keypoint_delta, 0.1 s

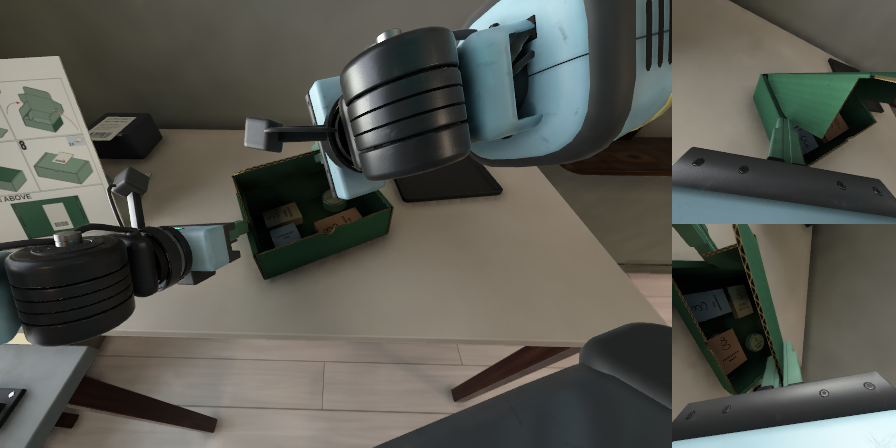R -19 202 316, -30 60 74, -27 -80 54, 2. L -154 310 270, 29 55 78, 95 -26 -18, 0. Base. Head -17 48. Camera 395, 0 74 67, 100 0 0

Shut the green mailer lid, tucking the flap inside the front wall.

R494494509500487510502494504 L500502500499502499499502499 B500500500 E500499
